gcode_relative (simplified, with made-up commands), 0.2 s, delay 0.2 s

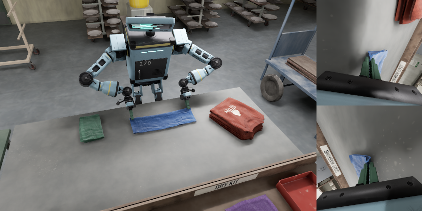R 408 -226 834, 70 3 -71, -71 -3 -70, 4. L 397 235 833, 70 2 -71, 71 2 70, 4. Base. Camera 1590 -373 2004, -72 21 -66, 26 96 3

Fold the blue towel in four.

T1 G91 G1 X0.0 Y-0.3 Z-0.6 A0.0 B0.0 C0.0 S1.9
T2 G91 G1 X0.0 Y0.0 Z0.0 A0.0 B0.0 C0.0 S2.0
